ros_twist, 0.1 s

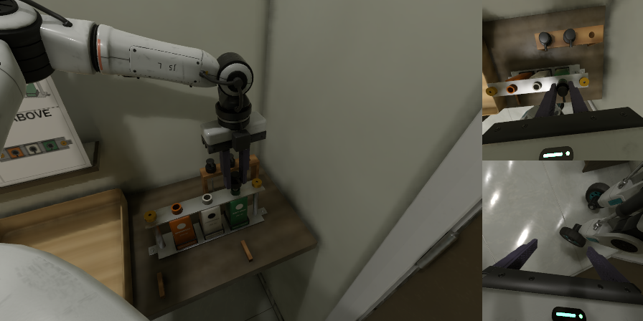R -136 -317 484, 2 35 -94, 89 42 18, 128. L 475 271 968, 0 0 -100, 84 -54 0, 30. Base. Head 32 40. Camera 142 45 1370, 65 41 -64, 53 -85 0

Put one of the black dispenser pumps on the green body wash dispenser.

right_twist: {linear: {x: 0.000, y: 0.000, z: 0.000}, angular: {x: 0.00, y: 0.00, z: 0.00}}
right_gripper: {position: 0.128}
left_twist: {linear: {x: -0.002, y: -0.001, z: -0.017}, angular: {x: 0.00, y: 0.00, z: 0.00}}
left_gripper: {position: 0.020}
cmd_vel: {linear: {x: 0.000, y: 0.000}, angular: {z: 0.00}}
head: {pan: 0.00, tilt: 0.00}
